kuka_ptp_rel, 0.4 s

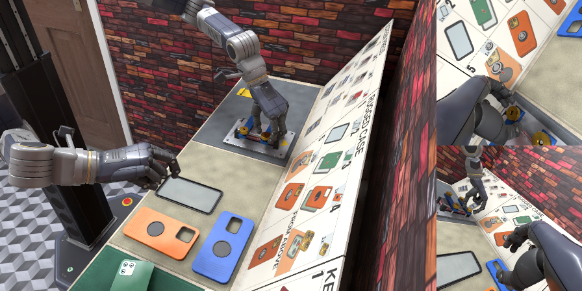R joints 55 -6 -33 116 57 -77 -61, 437 -139 143, 39 35 -85, 63 57 53, 37, tips 15 20 125, 24 73 125, 6 73 125, -10 40 66, -21 39 59. L joints 50 60 -90 86 51 -51 14, 560 170 67, 0 0 -100, -90 43 0, 34, tips 16 -22 124, 23 -71 125, 6 -72 125, -10 -40 66, -21 -39 60. Torso joints 609. Base. Camera 755 -508 635, -34 67 -66, 91 42 -3

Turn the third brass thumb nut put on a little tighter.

R: GRIP(37.1)
L: PTP_REL {A1 -0.54, A2 -1.51, A3 0.65, A4 1.12, A5 -6.06, A6 -2.24, A7 7.81}
L: GRIP(34.2)
